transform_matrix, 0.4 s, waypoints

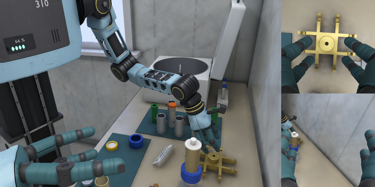R 518 -132 401, 40 91 -10, 89 -36 29, 112, tips 19 -66 131, 19 66 131, -19 66 131, -19 -66 131. L 479 337 102, 40 18 -90, 42 -91 0, 49, tips 19 33 131, 19 -32 131, -19 -32 131, -19 32 131. Base. Camera 707 -251 602, -60 66 -45, 75 66 -5
right matrix: -0.228 0.886 0.405 0.518 0.209 -0.361 0.909 -0.132 0.951 0.292 -0.103 0.401; gripper: 0.112; thumb: 0.019 -0.066 0.131; index: 0.019 0.066 0.131; middle: -0.019 0.066 0.131; ring: -0.019 -0.066 0.131
left matrix: 0.818 0.416 0.398 0.479 0.375 -0.909 0.179 0.337 0.436 0.003 -0.900 0.102; gripper: 0.049; thumb: 0.019 0.033 0.131; index: 0.019 -0.032 0.131; middle: -0.019 -0.032 0.131; ring: -0.019 0.032 0.131
base: 0.000 0.000 0.000

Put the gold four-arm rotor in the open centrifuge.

right matrix: -0.229 0.885 0.405 0.518 0.209 -0.361 0.909 -0.132 0.951 0.293 -0.103 0.401
left matrix: 0.885 0.416 0.207 0.486 0.405 -0.909 0.098 0.342 0.229 -0.003 -0.973 0.088; gripper: 0.033; thumb: 0.019 0.026 0.131; index: 0.019 -0.025 0.131; middle: -0.019 -0.025 0.131; ring: -0.019 0.025 0.131
